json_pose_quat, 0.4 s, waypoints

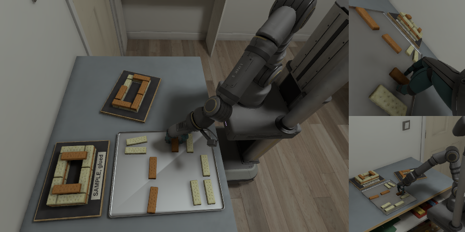R 412 234 17, 2 0 -100, 100 -5 2, 19, tips 13 17 105, 13 61 106, 5 37 63. Base. Camera 472 525 631, -9 -54 -83, -100 7 6
{"arm": {"position": [0.412, 0.234, 0.017], "rotation": [0.005, 0.725, 0.689, 0.008], "gripper": 0.019, "thumb": [0.013, 0.017, 0.105], "index": [0.013, 0.061, 0.106], "middle": [0.005, 0.037, 0.063]}, "base": [0.000, 0.000, 0.000]}

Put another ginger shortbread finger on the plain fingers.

{"arm": {"position": [0.412, 0.234, 0.018], "gripper": 0.007, "thumb": [0.013, 0.024, 0.105], "index": [0.013, 0.052, 0.106]}}
